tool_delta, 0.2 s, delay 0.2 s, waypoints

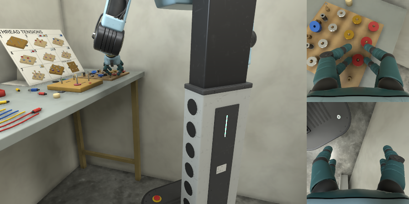R 356 548 1037, -8 98 20, 1 -20 98, 112, tips 19 -66 131, 19 66 131, -19 66 131, -19 -66 131. L -224 200 1168, -7 76 64, 99 0 10, 26, tips 19 21 131, 19 -21 131, -19 -22 131, -19 22 131. Base. Camera 1076, 0 31 95, 100 1 0

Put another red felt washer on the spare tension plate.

R500500500500501500500t500500500i500500500m500500500r500500500 L505500494500499499499t500500501i500500500m500501501r500499501 B500500499
